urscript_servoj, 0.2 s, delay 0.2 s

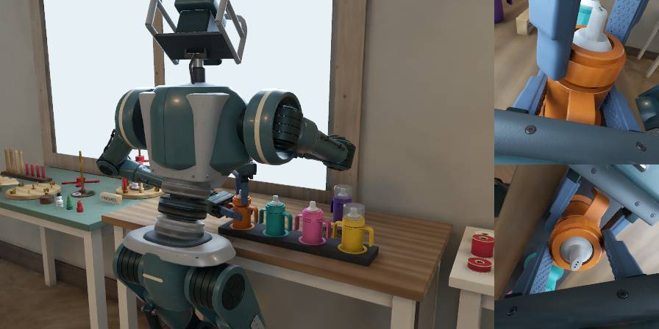R joints 70 11 -85 124 -106 102 154, 255 14 113, 0 0 -100, 69 72 0, 57. L joints 28 56 -79 122 -43 18 -104, 256 7 64, 2 -98 -21, -100 -2 -2, 56. Torso joints 397. Base. Camera -850 -695 483, 83 52 -19, 53 -85 0
servoj([1.2195, 0.1914, -1.4885, 2.1591, -1.8532, 1.7727, 2.6854]) # right
rq_move(122) # right
servoj([0.4840, 0.9688, -1.3762, 2.1224, -0.7541, 0.3224, -1.8149]) # left
rq_move(126) # left
set_torso([0.397])
set_base([0.000, 0.000, 0.0000])

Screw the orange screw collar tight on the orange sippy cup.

servoj([1.2011, 0.1905, -1.4783, 2.1586, -1.8708, 1.7859, 2.8423]) # right
rq_move(97) # right
servoj([0.4827, 0.9672, -1.3775, 2.1227, -0.7537, 0.3209, -1.8141]) # left
rq_move(144) # left
set_base([0.000, 0.000, -0.0001])
